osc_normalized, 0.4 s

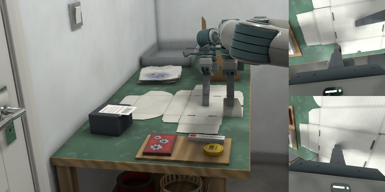R 640 -104 15, 1 42 -91, -1 -91 -42, 0. L 541 7 59, 0 0 -100, -1 -100 0, 0. Base. Camera 499 1318 543, 25 -91 -32, -97 -24 -7

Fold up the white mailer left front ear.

[-0.001, -0.002, 0.000, 0.000, 0.000, 0.000, 0.99, -0.005, -0.176, -0.166, 0.000, 0.000, 0.000, 1.00, 0.000, 0.000, 0.000]
